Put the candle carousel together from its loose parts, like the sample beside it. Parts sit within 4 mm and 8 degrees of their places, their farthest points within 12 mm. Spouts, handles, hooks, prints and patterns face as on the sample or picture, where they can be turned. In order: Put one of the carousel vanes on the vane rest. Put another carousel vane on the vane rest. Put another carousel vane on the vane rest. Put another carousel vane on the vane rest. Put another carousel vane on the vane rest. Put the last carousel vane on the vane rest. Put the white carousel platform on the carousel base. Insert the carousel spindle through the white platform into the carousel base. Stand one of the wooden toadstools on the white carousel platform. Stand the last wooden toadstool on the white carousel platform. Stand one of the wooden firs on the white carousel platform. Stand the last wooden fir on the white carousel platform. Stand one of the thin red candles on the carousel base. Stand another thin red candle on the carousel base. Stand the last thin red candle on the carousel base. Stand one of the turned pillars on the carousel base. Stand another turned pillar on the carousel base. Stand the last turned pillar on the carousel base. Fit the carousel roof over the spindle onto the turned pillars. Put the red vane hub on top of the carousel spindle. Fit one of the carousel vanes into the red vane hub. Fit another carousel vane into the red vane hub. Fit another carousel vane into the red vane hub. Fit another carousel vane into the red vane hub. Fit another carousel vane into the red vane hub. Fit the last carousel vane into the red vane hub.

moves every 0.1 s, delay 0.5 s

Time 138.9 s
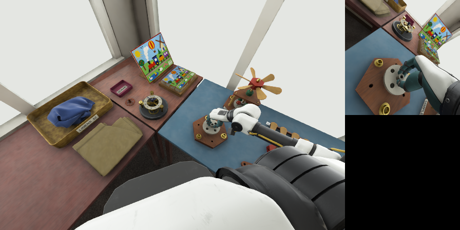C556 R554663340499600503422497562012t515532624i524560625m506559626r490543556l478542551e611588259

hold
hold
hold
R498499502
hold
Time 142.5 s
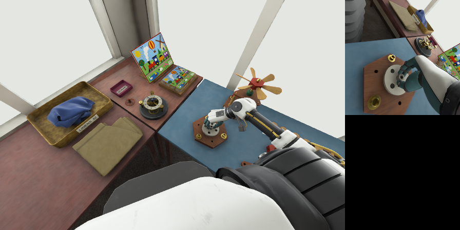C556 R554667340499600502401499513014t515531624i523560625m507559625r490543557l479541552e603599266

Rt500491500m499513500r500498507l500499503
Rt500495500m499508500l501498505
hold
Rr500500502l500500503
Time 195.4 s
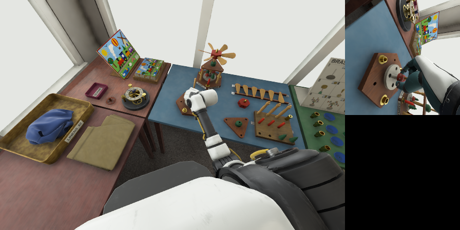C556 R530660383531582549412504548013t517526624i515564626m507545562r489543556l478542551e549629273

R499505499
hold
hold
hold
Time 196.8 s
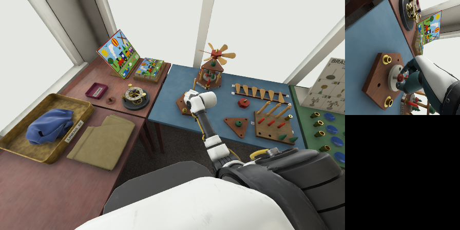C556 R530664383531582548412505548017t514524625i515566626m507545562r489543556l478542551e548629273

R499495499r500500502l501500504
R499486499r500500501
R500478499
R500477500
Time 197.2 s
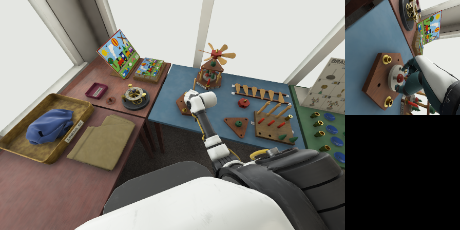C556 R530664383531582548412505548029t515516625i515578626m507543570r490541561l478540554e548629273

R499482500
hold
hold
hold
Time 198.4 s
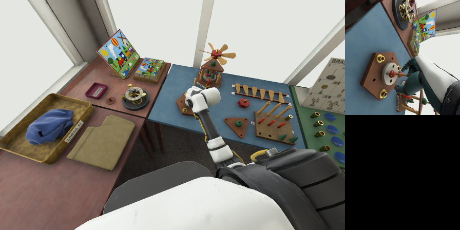C556 R533653378535582546416505554027t515517625i515574625m507544574r490540566l479539559e551629269

R548501484498523498500
R548501485498523498500
R549501484498524498500
R549501484499524498500
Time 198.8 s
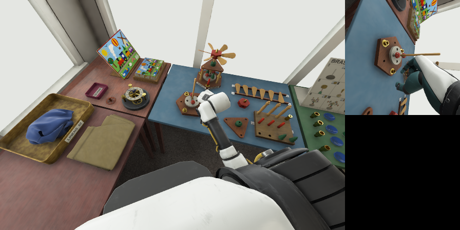C556 R555651366549583529439509579018t515524624i516570625m507543573r490540566l479539559e568626260

R550501484500524498500
R549502484500524498500
R549502484500524497500
R548501484501524497500
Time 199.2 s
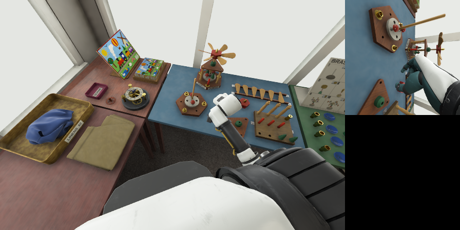C556 R573652360556582511465512593021t515522625i515572625m507544575r490540566l479539560e580620258

R549501483501525497500
R549502482501525497500
R549502482502524497500
R549501482503524497500
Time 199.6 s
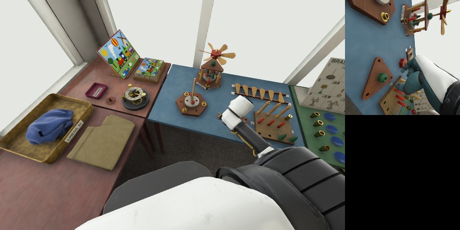C556 R595653352558581490500513599021t515522625i515572625m507544575r490540566l479539560e596609258

R549501481503524497500
R548502480504523497500
R545503480504522498500
R541504480504520499500
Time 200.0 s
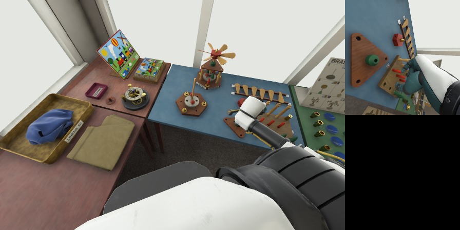C556 R619655342553579468540511591021t515522625i515572625m507544575r490540566l479539560e608593260

R531505483504515499500
R520505487503510499500
R511504492502506500500
R506503495502503500500
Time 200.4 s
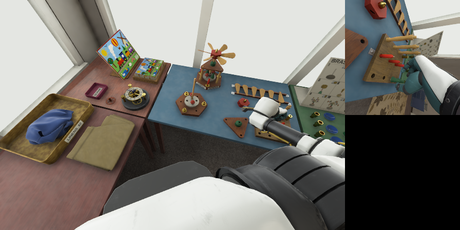C556 R640657333542579455569504572021t515522625i515572625m507544575r490540566l479539560e613583263

R503501497501501500500
hold
hold
hold
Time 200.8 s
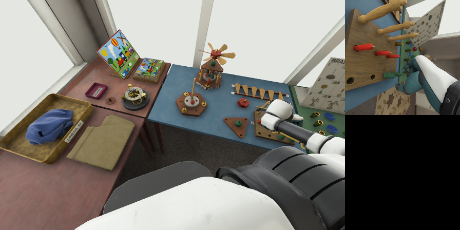C556 R651660327533581452582501558021t515522625i515572625m507544575r490540566l479539560e613581263

hold
R498497500
hold
R498497500
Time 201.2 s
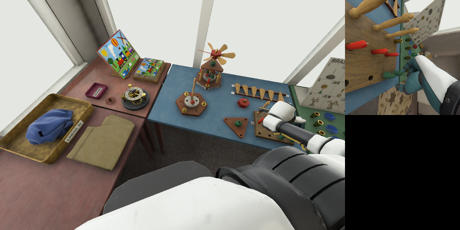C556 R653661326532582452583500555021t515522625i515572625m507544575r490540566l479539560e613582263

hold
hold
R499497500
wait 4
R499507499
R499516500
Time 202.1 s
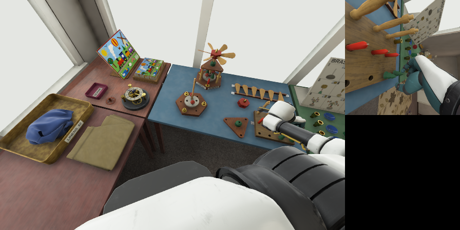C556 R653661326532582452583500555021t515522625i515572625m507544575r490540566l479539560e613581263

R499519500
R499515500
R498509499
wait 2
Rt500506500i500496500
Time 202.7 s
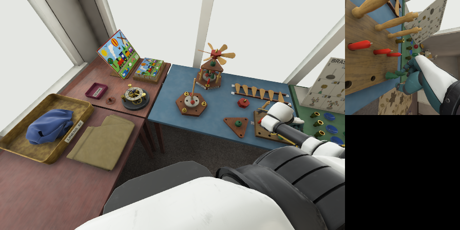C556 R653664326531582452583500555021t515522625i515572625m507544575r490540566l479539560e610589262

hold
Rt500506500i500496500
Rt500505500i500496500
Rt499504500i499496500
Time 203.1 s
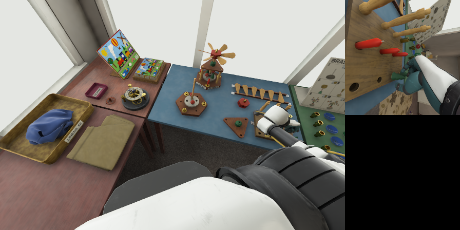C556 R653669326532582452583500555021t515522625i515572625m507544575r490540566l479539560e606595261

Rt500504500i500496500
Rt500505500i500496500
Rt500505500i500495500
Rt500505500i500496500
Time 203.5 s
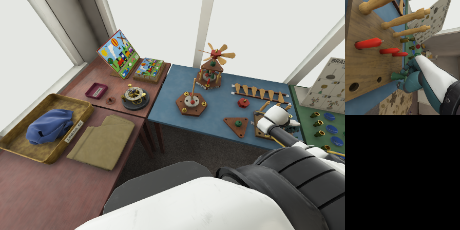C556 R653669326532582452583500555013t516528625i516568625m507544575r490540566l479539560e606595261

Rt500501500i500499500
Rt500505498i501496498m500500499r500500499l500500499
Rt501509497i502491497m500500497r500500497l501500497
R499497500t501510496i502490497
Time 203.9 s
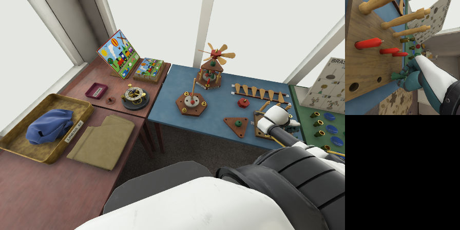C556 R653669326532582452583500555004t515534625i515563625m507544575r490540566l479539560e606595261

R499492500m500500497r500500497l501501497
R499486500t500507498i500493498m500500497r500500497l501500497
R499483500t500503499i500496499m500500497l500500498
R499484500500501500500m500500497r500500497l500500498
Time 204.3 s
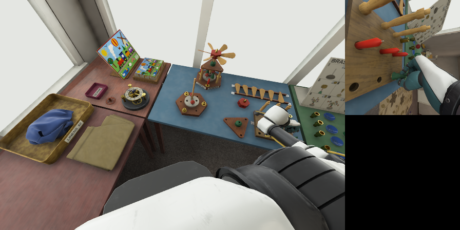C556 R653669326532582452583500555003t515535624i516562625m507544574r490540566l478539559e606595261

R499490500t501504499m500500497r500501498
Rl500501499
hold
hold
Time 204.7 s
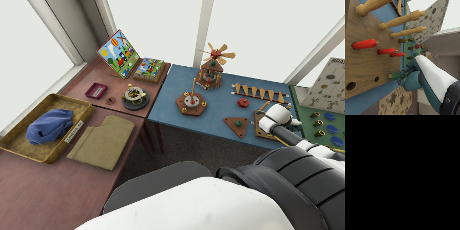C556 R653666326532582452583500556002t515536624i516561625m507544570r490540562l479540555e608592261

R483494505499498501500
R467490511497496502500
R456489515496494503500
R451491516495493504500r500501500
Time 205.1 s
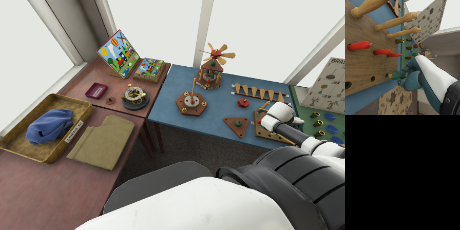C556 R653663326531582452584500555003t516535624i516561625m507544567r490541559l478540554e611587262

R449493516496493505500
R448494516497493506500
R447495515497493506500
R447496514497493506500
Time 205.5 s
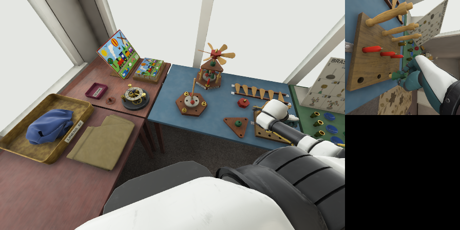C556 R642661330532581451581504559003t516535624i516561625m507544567r490541559l478540554e609590263

R447496514497493507500
R447496514497493507500
R447496513498492507500
R447496513498492507500
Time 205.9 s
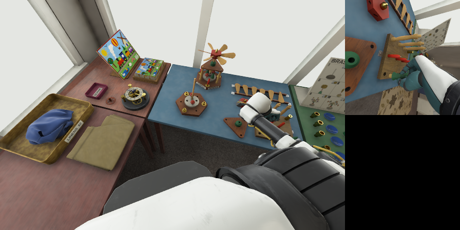C556 R623658336531581450574512566003t516535624i516561625m507544567r490542559l478541554e603599264

R447495513498493507500
R447495513498493507500
R447495512498492507500
R448495512498492506500
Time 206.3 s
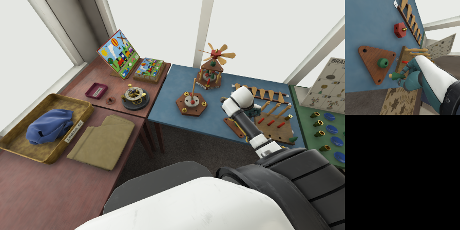C556 R601657342528582450565522573003t516535624i516561625m507544567r490542559l478541554e588613269

R448495513498493506500
R448495513498493506500
R448495513499492506500
R448496514500491506500
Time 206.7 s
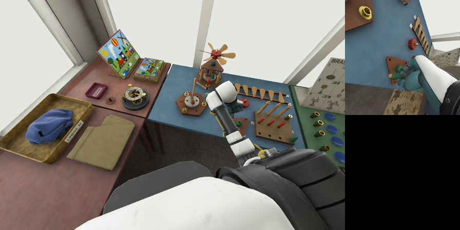C556 R575655349525584451552531580003t516535624i516561625m507544567r490542559l478541554e564624276

R449497516501490505500
R448498518502490505500
R450500520503490504500
R453500524504489503500
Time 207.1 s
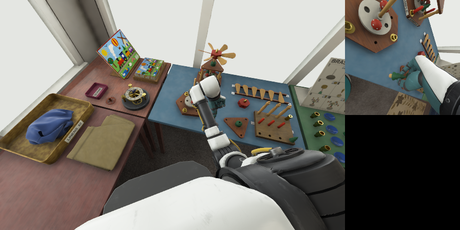C556 R553654355523585452539537584003t516535624i516561625m507544567r490542559l478541554e544626282

R457500529506489502500
R463501535508490500500t501506498i501494498r500500499
R477501542511491496500t501508498i501493498m500501498l500500499
R491501545514493492500t501509498i501492498r500501498l500501498
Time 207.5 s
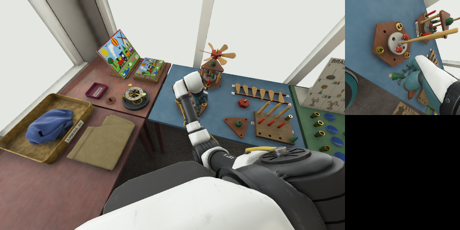C556 R534653362523587456526538589003t516535624i516561625m507544567r490542559l478541554e531624286

R504503535516497486500t501510497i501491497m500500497r500501498
R511504522518500482500t501510497i501490497m500500498
R511504509516500484500r500501498
R509503500512500488500l500500499
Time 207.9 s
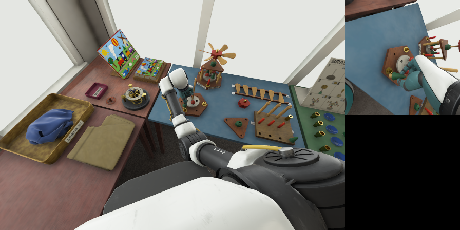C556 R517655380531591471510528596002t516535624i516561625m507544566r490542559l478541553e516616294

R507503497508501492500
R504501497505501495500t500506498i501493498
R502500498t500503499i501496499r500500501l501500501
R501499499501500499500m500500502r500499502
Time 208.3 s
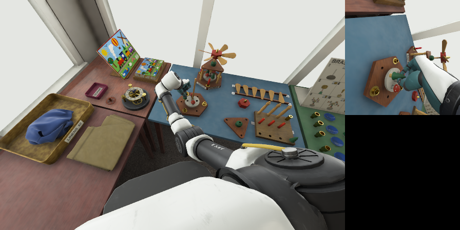C556 R520656391549586490511506599002t516536624i516561625m507545564r490543557l478541552e514614295

Rr500499503l501499502
Rm499499503
hold
hold
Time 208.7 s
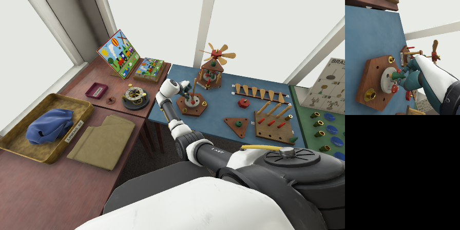C556 R523657391558581498512495599002t516536624i516561625m507545563r490543556l478542551e515617292

hold
hold
R500499498
R501499497
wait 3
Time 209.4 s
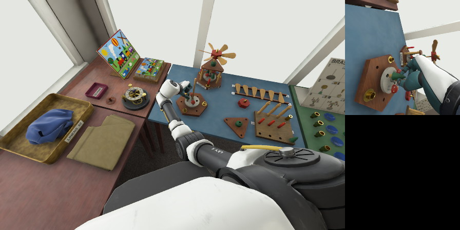C556 R523657391558581498512494599002t516535624i516561625m506544566r490542559l479541553e515617292

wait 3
R498501500500500499500
R498504500499500498500
R498505500
R499504500
R500505499
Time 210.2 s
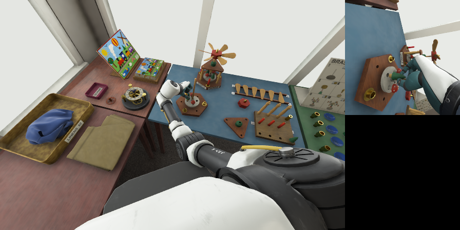C556 R524658391558581498512494599002t516535624i516561625m506544566r490542559l479541553e515618291

R500504499
R499502498
R499499499
hold
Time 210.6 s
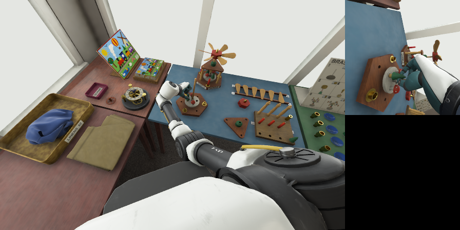C556 R523660391560580497511495599002t516535624i516561625m506544566r490542559l479541553e515617292

hold
Rt501502499i500498499
Rt501500500i500499500
Rt500498500i500502500
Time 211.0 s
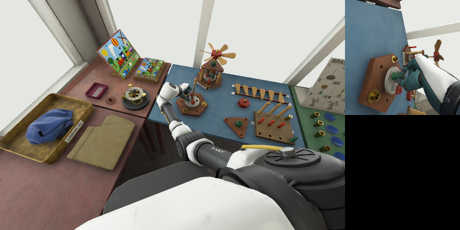C556 R523662391560580497511495599002t516535624i516561625m506544566r490542559l479541553e515617292

Rt500496500i500504500
Rt500488500i500511500m500500502r500499502l500500502
Rt499488500i499510500m500500504r500499504
Ri499506500m500500505r500499505l500499502
Rt500497500m500500505r500499504l500500502
Rm500500502r500499503l500500502
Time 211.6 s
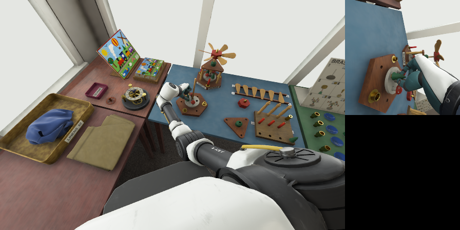C556 R523662391560580497511495599005t516533624i516562625m506544567r490542559l479541553e515617292

Rm500500502l500500502
R500493499l500500502
R500483499
R499478499m500500501l500500501
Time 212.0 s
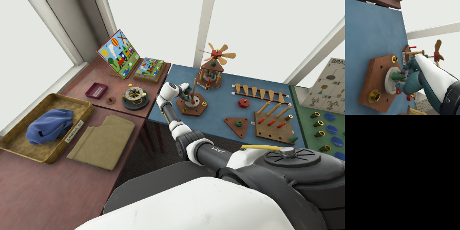C556 R523662391560580497511495599021t515522624i515572625m506544570r490541562l479540555e515617292

R499478499l501499502
R499483499r500500501
hold
hold
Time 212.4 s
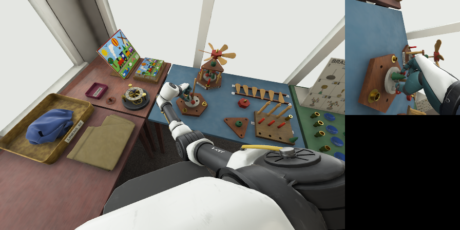C556 R524661391560580497511495599021t515522624i515572625m506543573r491540565l478540558e515617292

hold
R501486511501504502500
R504473523502509505500
R514466532503514508500
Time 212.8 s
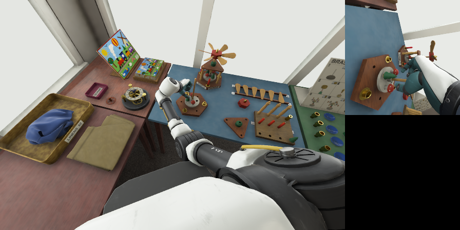C556 R524653391560580497511495599021t515522624i515572625m506543574r491540566l479539560e514617292

R525468531504517510500
R537469523505520510500
R545474511506522509500
R551480499506523508500
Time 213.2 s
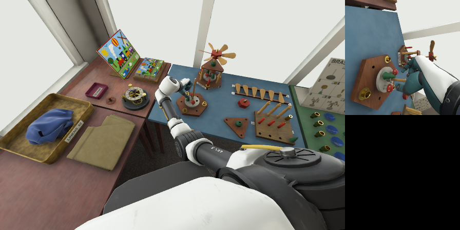C556 R524652393559581496513495599021t515522624i515572625m506543574r491540566l479539560e514615294

R552487488506523507500
R550495480507522505500
R550500475507521504500
R548503473507520503500
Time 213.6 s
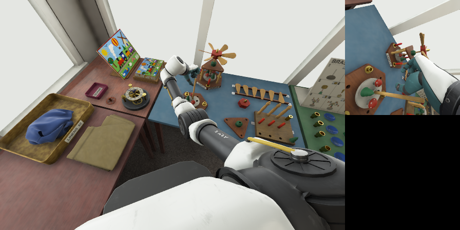C556 R536638405544589487542493591021t515522624i515572625m506543574r491540566l479539560e521602311

R547504472507520502500
R546506471506519502500
R545506470506518502500
R546506469507519501500
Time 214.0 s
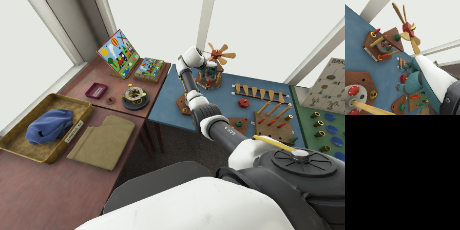C556 R557634400529594484570490571021t515522624i515572625m506543574r491540566l479539560e534606310

R546506468507519501500
R544506469506518501500
R544506468506518501500
R544506468506519500500
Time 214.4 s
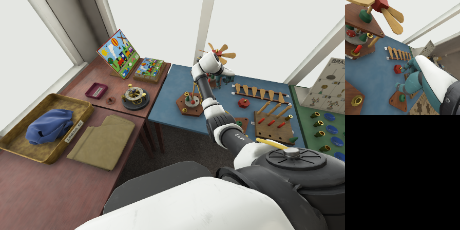C556 R577637389521597487588487547021t515522624i515572625m506543574r491540566l479539560e550612303

R544506468506519500500
R544505468507519500500
R544505468506518500500
R544506468506519500500
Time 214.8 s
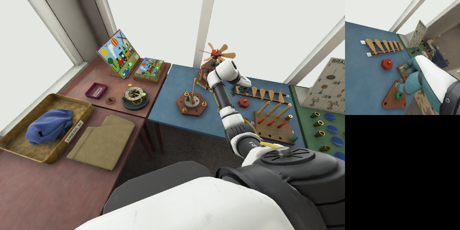C556 R596641376516598492597486520021t515522624i515572625m506543574r491540566l479539560e567614294

R543505468506519499500
R543505467506520499500
R543505467506520499500
R543505467506520499500
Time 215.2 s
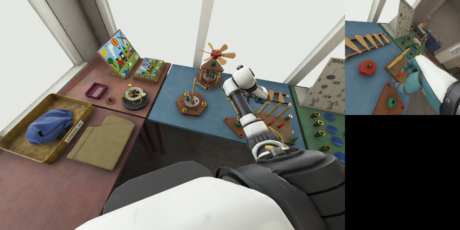C556 R613644364514599497599485494021t515522624i515572625m506543574r491540566l479539560e580611286

R541506467506520499500
R540507466506520499500
R539508466507520499500
R536510467508520499500
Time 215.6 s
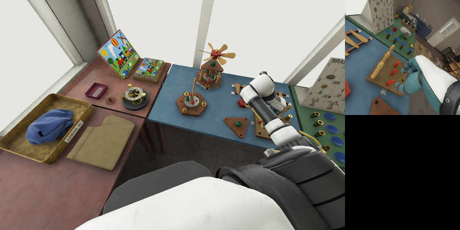C556 R632647351515599501593487466021t515522624i515572625m506543574r491540566l479539560e598600277

R532512469508518499500
R523512474506514499500
R514511482505509500500
R507509488504506500500
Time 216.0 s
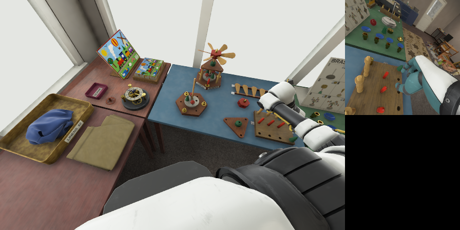C556 R652652335518598506576490436021t515522624i515572625m506543574r491540566l479539560e612581271

R503505492502503500500
R500500496501501500500
hold
R498497499
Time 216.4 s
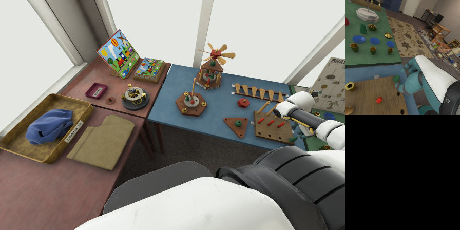C556 R664657324521597511560497420021t515522624i515572625m506543574r491540566l479539560e614576269

hold
hold
hold
hold
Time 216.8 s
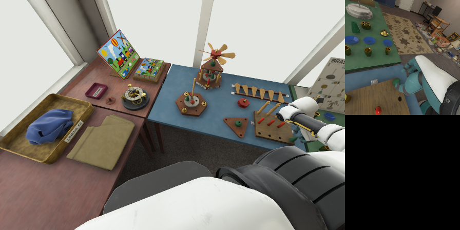C556 R667661321521597514555500417021t515522624i515572625m506543574r491540566l479539560e614577268

hold
R497496500
R496496500
hold
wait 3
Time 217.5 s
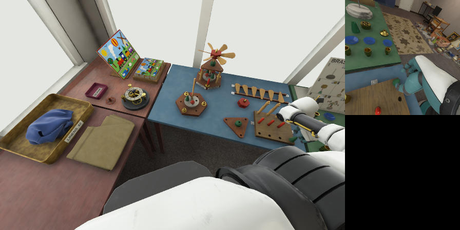C556 R667661321521597514555500417021t515522624i515572625m506543574r491540566l479539560e614577268

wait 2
R499506499500500499500
R498515499
R497519498
R498515499
R498508499
hold
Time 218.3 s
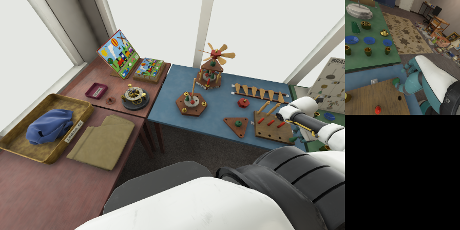C556 R666661321521597514555500417021t515522624i515572625m506543574r491540566l479539560e614577268

hold
Rt500505500i500496500
hold
Ri500496500
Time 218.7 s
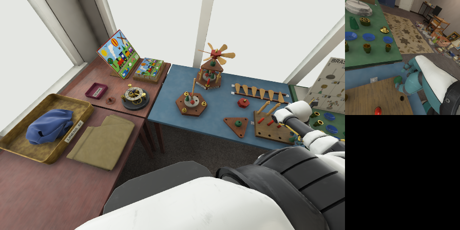C556 R667668321522597514555500417021t515522624i515572625m506543574r491540566l479539560e608590268

Rt500504500i500496500
Ri500496500
Rt500504500i500496500
Rt500504500i500496500
